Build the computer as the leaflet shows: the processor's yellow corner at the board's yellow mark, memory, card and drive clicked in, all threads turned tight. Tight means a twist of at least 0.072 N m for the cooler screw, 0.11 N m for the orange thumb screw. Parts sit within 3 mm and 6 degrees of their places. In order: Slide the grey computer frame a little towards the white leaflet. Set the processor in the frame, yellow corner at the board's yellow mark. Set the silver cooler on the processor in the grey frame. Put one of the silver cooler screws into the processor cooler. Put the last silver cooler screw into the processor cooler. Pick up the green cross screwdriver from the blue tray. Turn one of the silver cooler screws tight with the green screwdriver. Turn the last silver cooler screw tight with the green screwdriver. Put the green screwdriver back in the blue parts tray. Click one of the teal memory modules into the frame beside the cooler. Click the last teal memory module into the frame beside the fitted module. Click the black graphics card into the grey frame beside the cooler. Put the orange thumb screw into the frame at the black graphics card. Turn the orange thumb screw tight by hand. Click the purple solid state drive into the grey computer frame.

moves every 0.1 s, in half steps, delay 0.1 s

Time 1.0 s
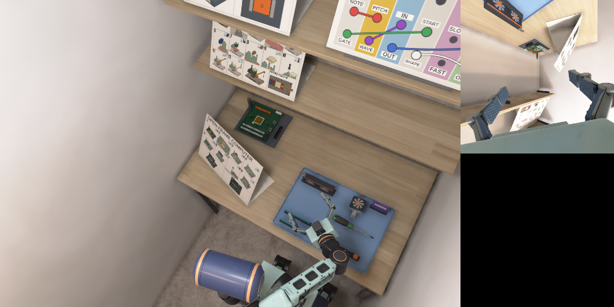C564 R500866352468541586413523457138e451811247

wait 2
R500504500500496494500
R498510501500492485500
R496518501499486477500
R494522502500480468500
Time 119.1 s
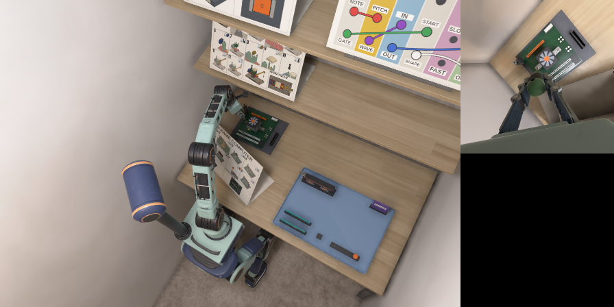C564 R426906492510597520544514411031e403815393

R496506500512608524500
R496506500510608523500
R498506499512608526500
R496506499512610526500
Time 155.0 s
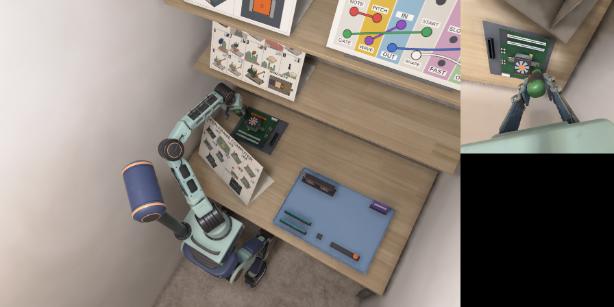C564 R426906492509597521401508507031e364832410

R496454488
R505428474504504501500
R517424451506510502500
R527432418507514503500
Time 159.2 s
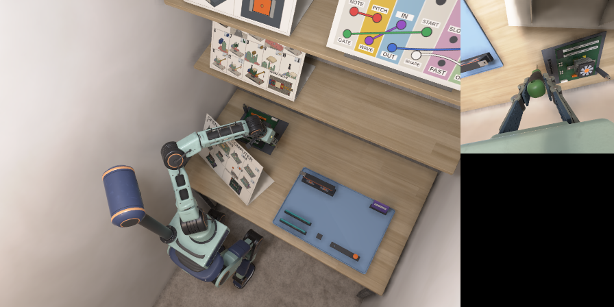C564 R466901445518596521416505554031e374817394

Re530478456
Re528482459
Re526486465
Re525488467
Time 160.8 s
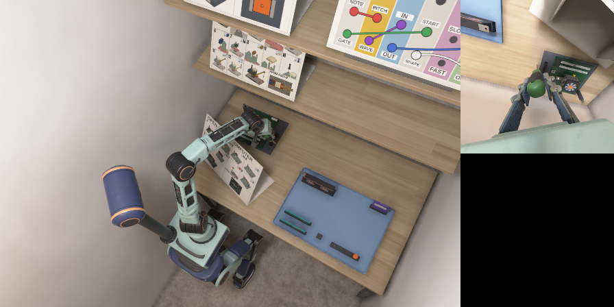C564 R462897450518596520402519497031e385810380

R488498519484408481500
R491500518484408481500
R490500520485410484500
R489500517485410484500
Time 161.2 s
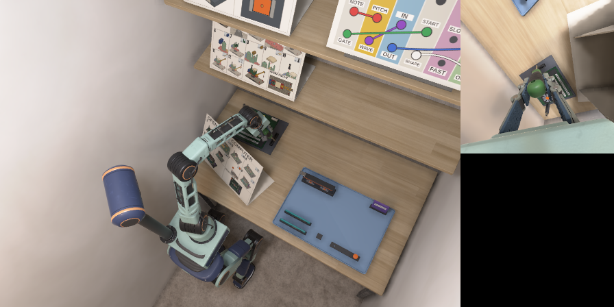C564 R460897455517596520430527433031e386811379

R490502515484408481500
R492500516484410481500
R491500518484410481500
R491502518486410482500
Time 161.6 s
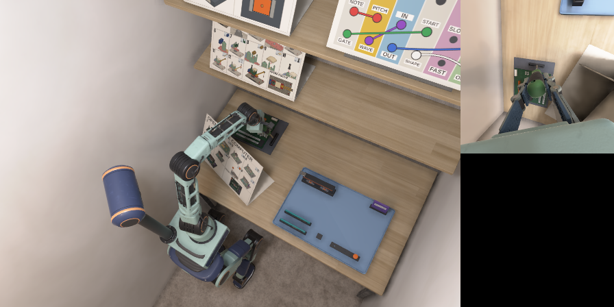C564 R458897458517597519493521402031e388811380

R490502515485408484500
R492502516485408484500
R492502516486410482500
R490502515486410482500
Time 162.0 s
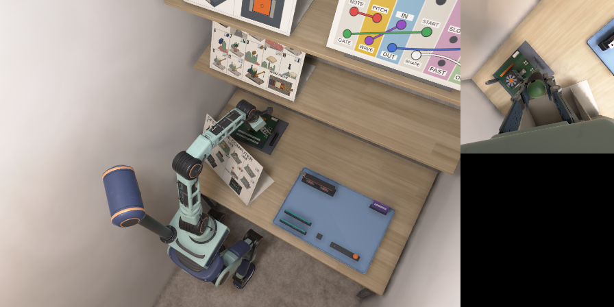C564 R456898462515597519560507420031e391812381

R490502515485408484500
R492502516485408484500
R491502518485408484500
R488504519486408482500
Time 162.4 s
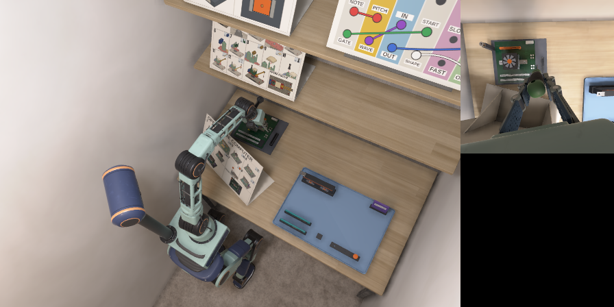C564 R454898466514597519597490478031e393813382

R488506519487410484500
R488504521487408484500
R490504522487408484500
R486506525486414486500
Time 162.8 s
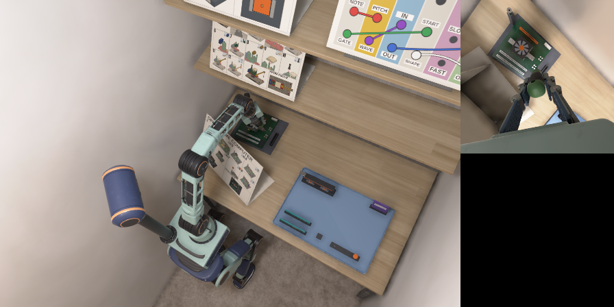C564 R451900470513597518586480547031e396814383

R487510523488426487500
R488514521495450492500
R490516515498474495500
R495510507499488497500
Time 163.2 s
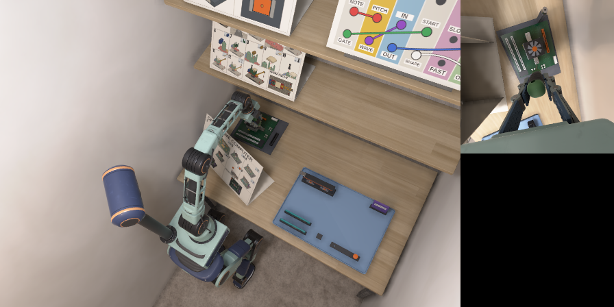C564 R449902475513598517554479582031e399816386

R497504501500496500500
hold
hold
hold
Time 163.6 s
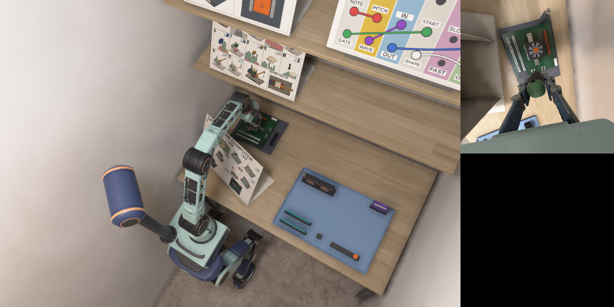C564 R448903476513598517551479583031e399817387

hold
R502498501
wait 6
R499504504
R496506509
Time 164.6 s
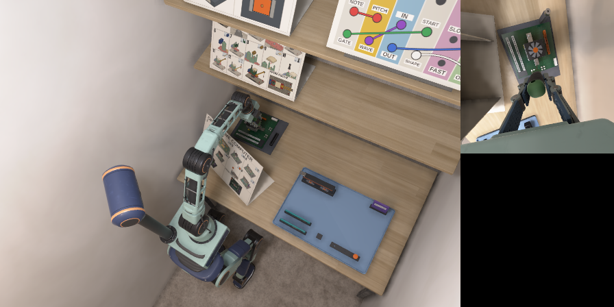C564 R448903476513598517551479583031e399817387

R497504507
hold
R498500499500498500500
hold
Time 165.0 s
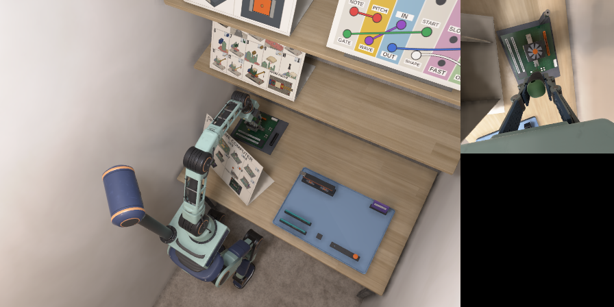C564 R448904477513598517551479583031e399817388

R500500500
hold
hold
R501498503
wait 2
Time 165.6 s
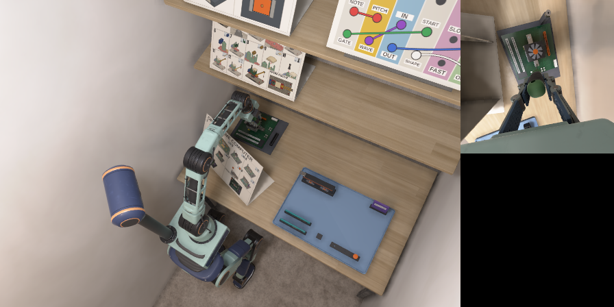C564 R448904477513598517550479584031e399817388

hold
R500504500
R500506500
R499508502
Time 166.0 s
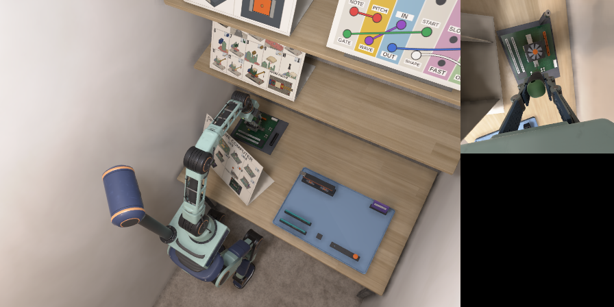C564 R448905477513598517550479584031e399818388

R501506503
R501508503
R501510503
hold
hold
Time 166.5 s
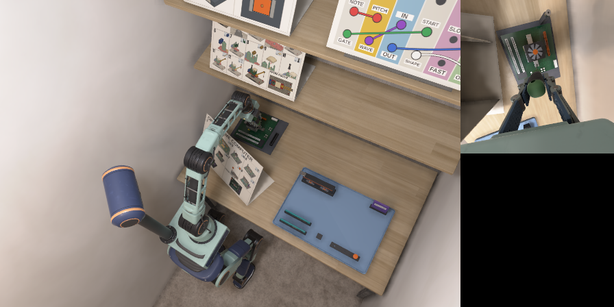C564 R448905477513598517550479584031e400818389

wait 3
R500510500505548508500
R499512497511596517500
R496512499512612519500
R496512499512612519500
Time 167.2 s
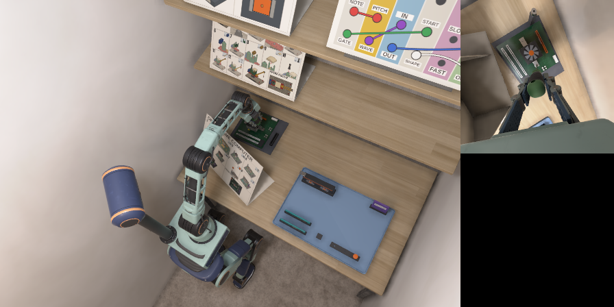C564 R448905477512598517577480560031e398818389

R496512499513612522500
R496512500513614522500
R495510502511614521500
R494510504510614523500e478506519
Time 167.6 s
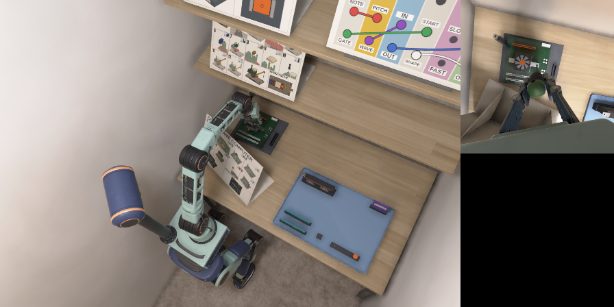C564 R447906477511598517598493480031e395818391

R496510505512612524500
R495510507512614524500
R495510507513614522500
R497510507513614522500
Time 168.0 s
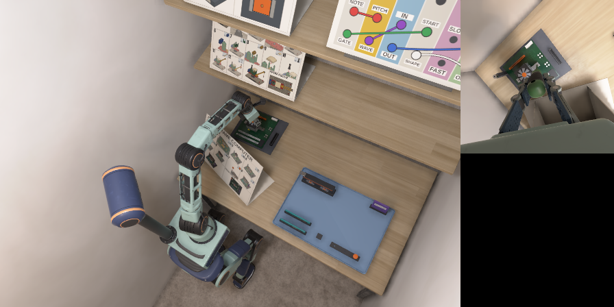C564 R446906477510598518548511413031e390818394

R499510508512614524500
R499508508512614524500
R500510506513614522500
R502510507513614522500
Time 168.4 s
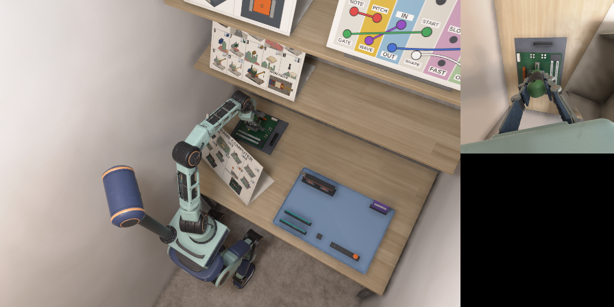C564 R446905479510598519464521409031e387819396

R504510506512612524500
R503510503514612525500
R503510503513614522500
R503510503512616524500
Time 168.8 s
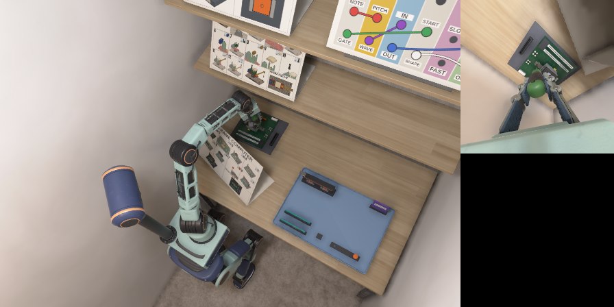C564 R447905479511597520406517470031e383821399

R502510501512612524500e476516525
R502510501511604521500
R499510502508568514500
R497510503
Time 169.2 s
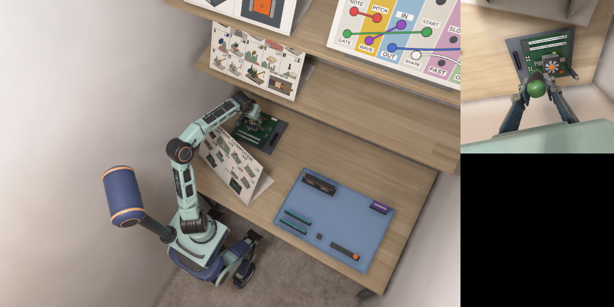C564 R448905479513597520414501551031e378823403

hold
hold
hold
R497498501
R496488500499492502500
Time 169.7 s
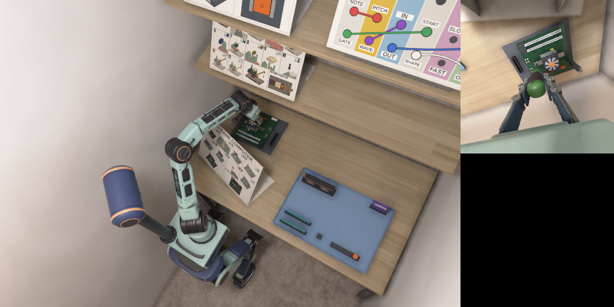C564 R448905479514597519420499560031e377824404

R494486500496454494500
R494492498491412484500
R497498501488394481500
R496500500488392481500
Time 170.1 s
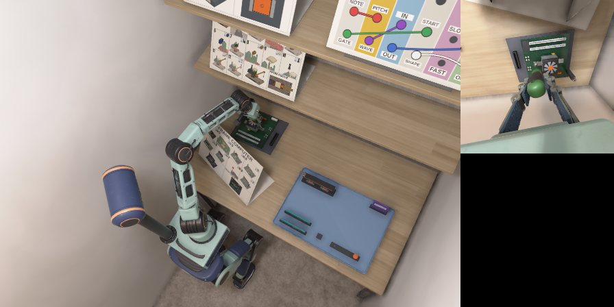C564 R447903479512597520405506529031e379822401

R496500499489392479500
R496500499489392479500
R496500499487390478500
R497500497488392481500
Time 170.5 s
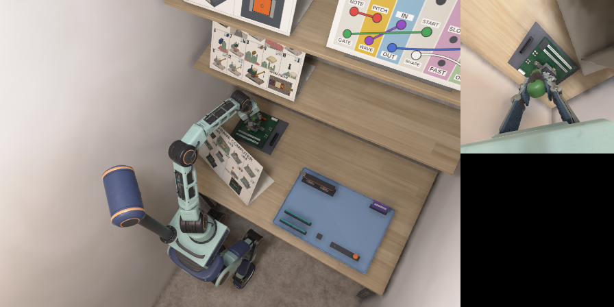C564 R446904479511597520416520449031e383820398

R496500494488388481500
R498500495488392481500
R500502496487390478500
R501502496487392478500
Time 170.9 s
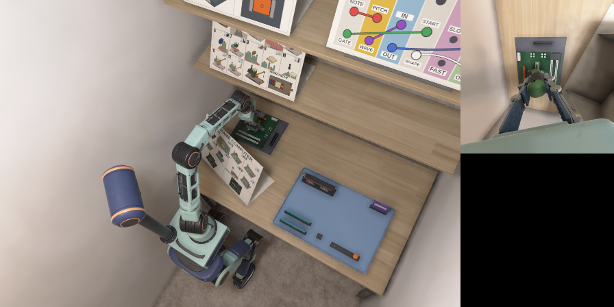C564 R445904478509598519486520403031e388818395

R501500496487390478500
R501498496488392481500
R502500494488392481500
R504500495486392480500
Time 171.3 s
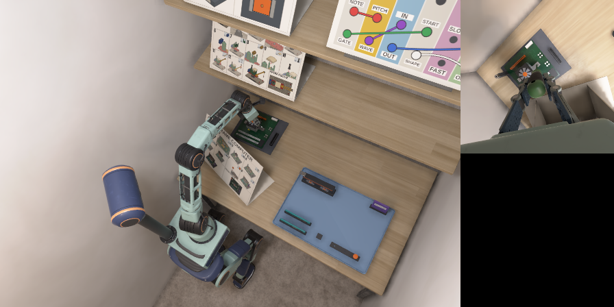C564 R446904477510598517564507424031e391818392

R505500498487390478500
R504500500487390478500
R504498500489392479500
R504498500488392481500
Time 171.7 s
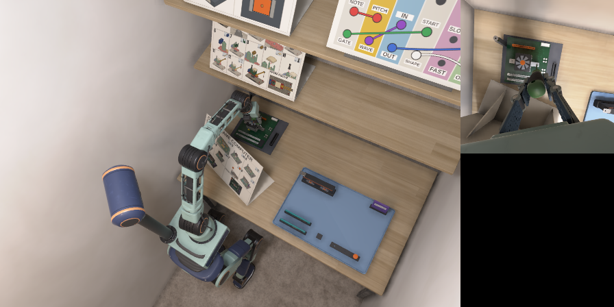C564 R446904477511598516599489497031e395817390

R504500500486392480500
R503500503487390478500
R503498503487390478500
R503498503486390480500
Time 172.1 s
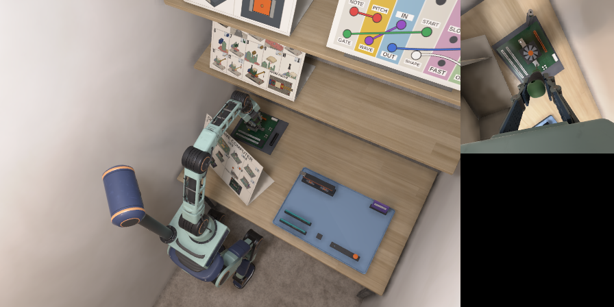C564 R447904477513598517567479571031e398817388

R503500503488390481500
R502500505488390481500
R499498504488392481500e508500495
R499500504487392478500
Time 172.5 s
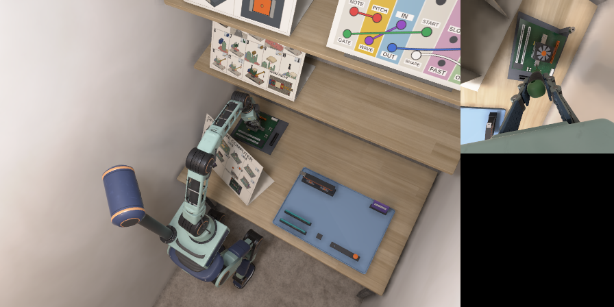C564 R448904478513597518487483598031e402817386

R496498505487390478500
R499498504488400481500
R499500502493436489500
hold
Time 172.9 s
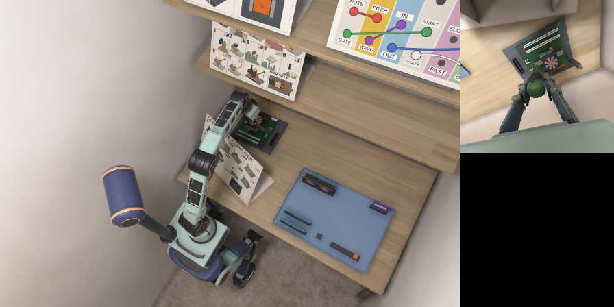C564 R447903479513597519419499559031e404818385

hold
R500498500500500500500
hold
R500500500
hold
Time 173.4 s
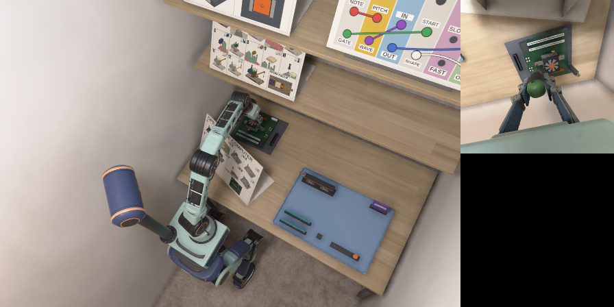C564 R447903479512597520414501551031e405818385

hold
R499500502
R499502502
R499506502
R499506502
R501508503
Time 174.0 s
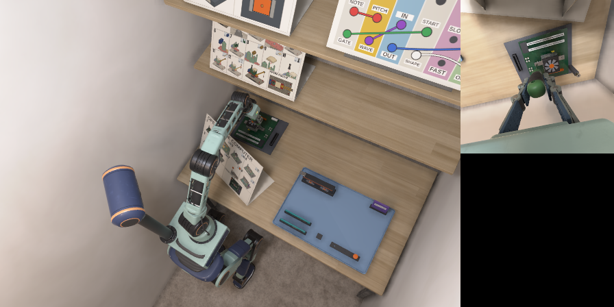C564 R447904479512597520414501551031e405818385

R501508503
R499508502
hold
R502510501
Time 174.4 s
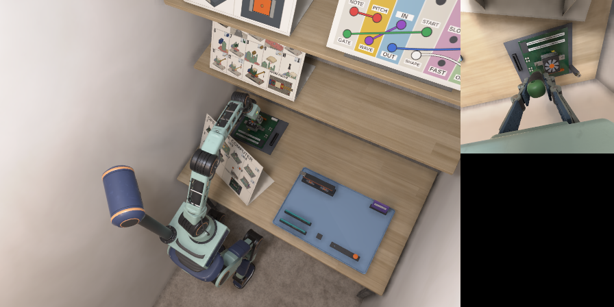C564 R447905479513597520414501551031e405818386

hold
hold
hold
R499510502
hold
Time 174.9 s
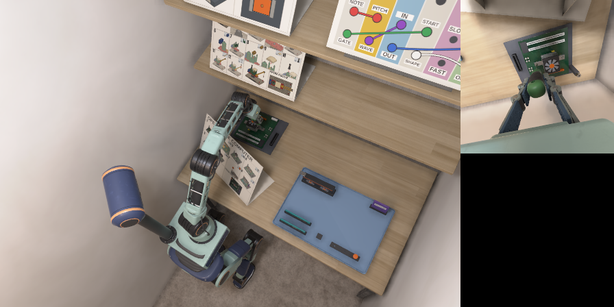C564 R448905479513597520414501551031e406818386

hold
hold
R503510499505544508500
R503510497511588517500
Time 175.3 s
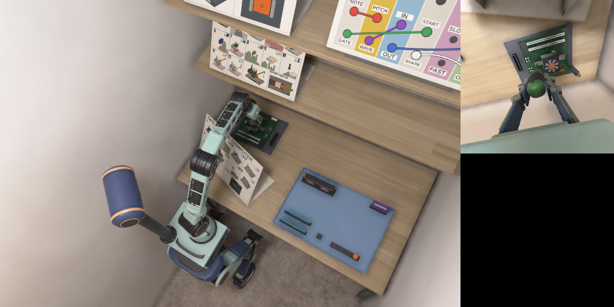C564 R447905479513597520416500554031e405818386

R503510497512604519500
R501510496511606521500
R500510496513606522500
R500510496513608522500
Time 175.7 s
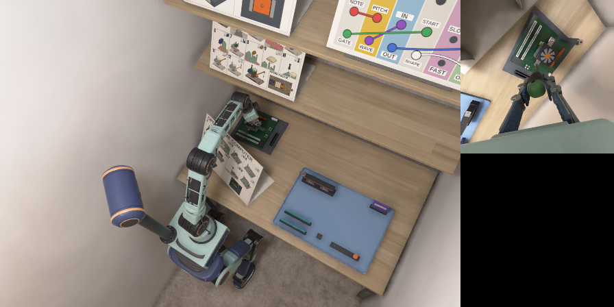C564 R448905478513597519480484597031e402818387

R499510497511606521500
R497510497511606521500
R497510497512606519500
R496510499511604521500
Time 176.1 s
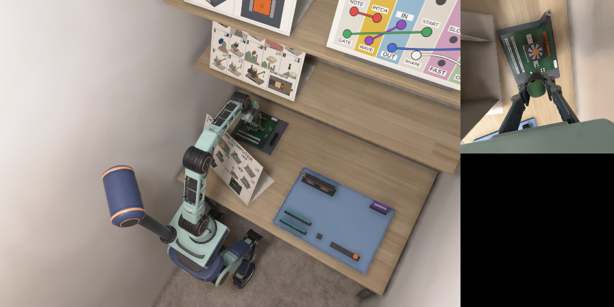C564 R448906477513598518557478579031e399817389

R496510499511608521500
R494510500511608521500
R494510500511606521500
R495510502511606521500
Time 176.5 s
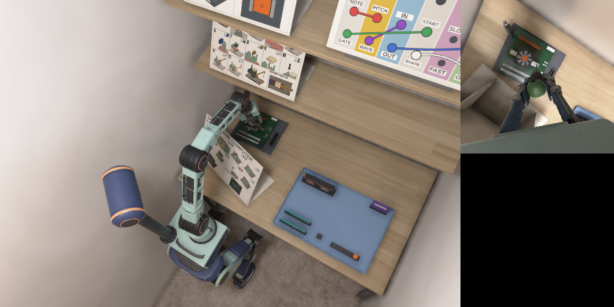C564 R447906477512598517598486511031e395817390

R495510502512604524500e482506514
R494508504512606524500e481506516
R492508505511606521500
R493508506511606521500
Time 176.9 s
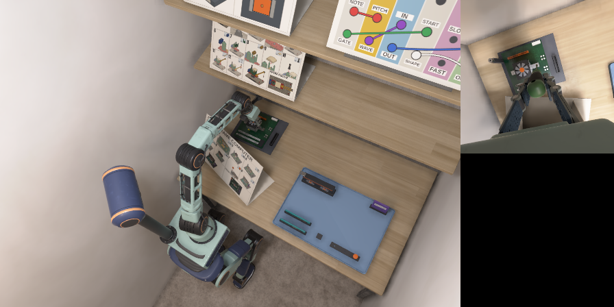C564 R446906477511598517577502436031e391818393

R496508505515606523500
R498508506515606523500
R497508507513606522500
R498508510513606522500
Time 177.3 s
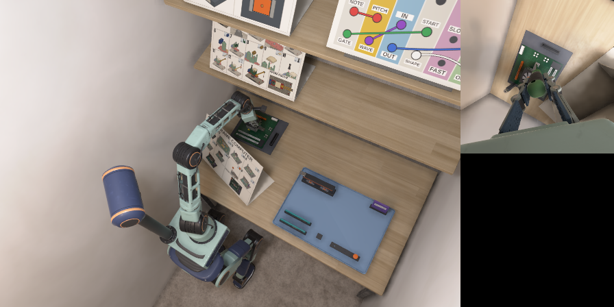C564 R445906478510598518507518402031e388819395

R502508507513606522500
R504508506513608522500
R502508505513608522500
R502508505511604521500
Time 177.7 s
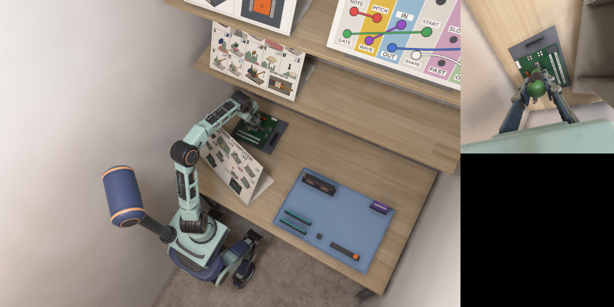C564 R446906479510597520432521430031e385820398

R503508503513608522500
R504508501511600521500
R499508502508562514500
hold
